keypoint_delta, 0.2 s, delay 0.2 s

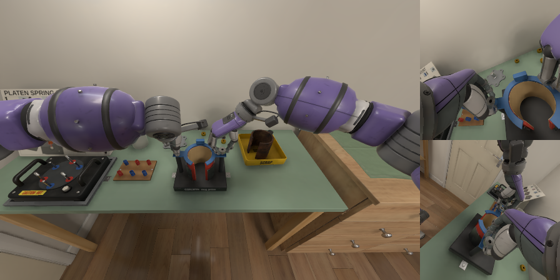R 44 350 339, 1 100 0, -100 1 -4, 16, tips 16 31 123, 24 62 124, 7 63 125, -10 40 63. L -117 349 337, 0 100 0, 36 0 -93, 16, tips 16 -32 124, 24 -63 124, 6 -61 124, -10 -40 62. Base. Head 0 42. Camera 1303, 0 67 74, 100 0 0

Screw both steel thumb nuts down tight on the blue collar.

R500500500480500484519500514t501519494i498492498m498489496r500500496 L499500501481500514522500486t501477491i498511497m500509497r500499496 B500500500
